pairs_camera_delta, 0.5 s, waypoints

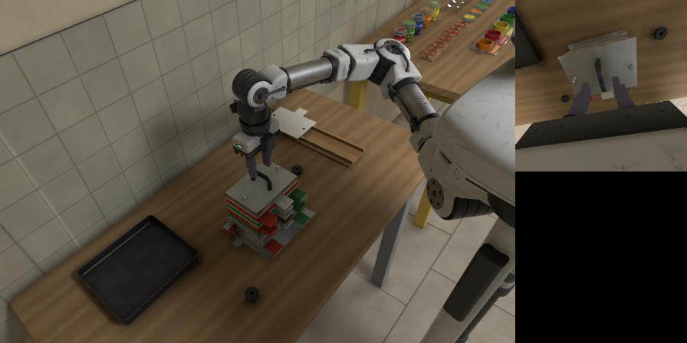R 6 -12 941, 8 71 70, 66 -56 50, 40. Base. Camera 856, -7 -71 -70

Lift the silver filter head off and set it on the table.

position x=+2 y=+23 z=+22 rotation rx=+0.1 ry=-0.1 rz=-0.1 | base forward=+0 left=+0 turn_left=+0.0
